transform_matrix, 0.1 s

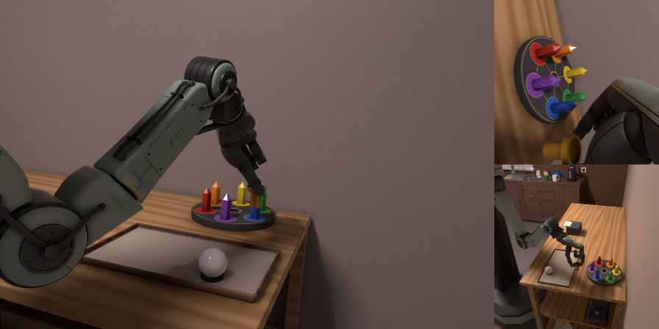R 735 -80 933, 35 -41 -84, 76 65 0, 20, tips 19 29 148, 20 83 150, 8 54 76, -13 52 67. Base. Camera 104 -469 1098, 82 54 -16, 56 -83 7
matrix: -0.548 0.759 0.352 0.735 0.635 0.652 -0.414 -0.080 -0.544 -0.003 -0.839 0.933; gripper: 0.020; thumb: 0.019 0.029 0.148; index: 0.020 0.083 0.150; middle: 0.008 0.054 0.076; ring: -0.013 0.052 0.067
base: 0.000 0.000 0.000

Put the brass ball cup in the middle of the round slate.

matrix: -0.641 0.647 0.413 0.761 0.547 0.762 -0.347 -0.049 -0.539 0.004 -0.842 0.941; gripper: 0.005; thumb: 0.020 0.042 0.145; index: 0.022 0.070 0.147; ring: -0.013 0.051 0.067
